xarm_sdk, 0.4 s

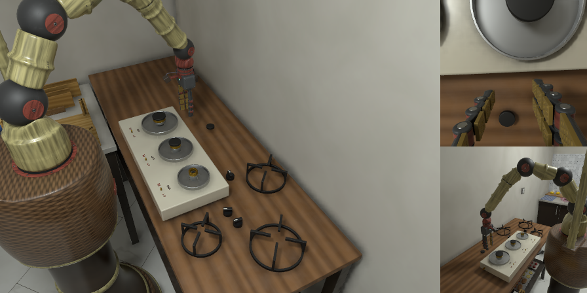R 534 371 128, -2 0 -100, -19 98 0, 52. Base. Camera 338 -890 1008, 20 73 -66, 96 -27 -1
arm.set_servo_cartesian([534.2, 371.4, 128.4, -179.9, -0.9, -168.9])
arm.set_gripper_position(337)
base.move(0.0, 0.0, 0.0)

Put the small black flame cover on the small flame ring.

arm.set_servo_cartesian([616.3, 370.1, 73.4, -179.9, -0.3, -168.9])
base.move(-0.2, 0.0, 0.0)
